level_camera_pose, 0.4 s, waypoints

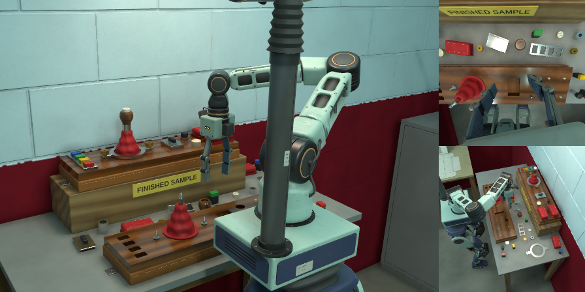R 5 565 1429, -1 100 -1, 64 1 77, 82. Base. Camera 751, 1 32 95, 100 -3 0
R501641607499600499564501577082 B500500500

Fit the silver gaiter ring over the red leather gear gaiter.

R518650632500600500570500571114
